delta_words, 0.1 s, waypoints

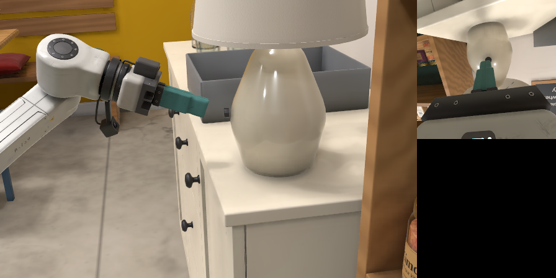R -25 250 778, 94 34 -2, 2 0 100, 0. Camera 356, -2 37 93, 100 4 0

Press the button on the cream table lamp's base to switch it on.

R right 4 down 8 away 2 tipaway 0
